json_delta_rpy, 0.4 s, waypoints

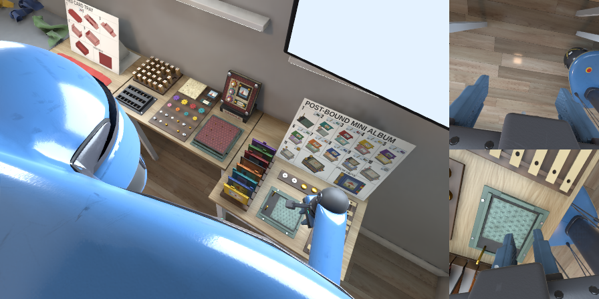R 369 -125 135, 0 1 -100, -83 -56 0, 26. L 258 698 200, 0 0 -100, 0 -100 0, 94. Base. Camera 85 35 938, 40 25 -88, 54 -84 0

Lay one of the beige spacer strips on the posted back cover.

{"right": {"position": {"x": -43.7, "y": -96.9, "z": -53.2}, "rotation": {"roll": -0.3, "pitch": 0.0, "yaw": -28.3}}, "left": {"position": {"x": 0.1, "y": 0.3, "z": -0.2}}, "base": {"forward": 0.1, "left": 0.0, "turn_left": 0.0}}
